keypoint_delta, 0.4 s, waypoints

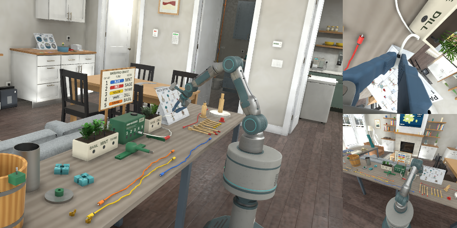R 88 598 2412, -41 83 38, -88 -46 6, 10. Base. Camera 743, 3 25 97, 99 -11 0

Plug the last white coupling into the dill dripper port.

R460517480526521448542540429 B500500500
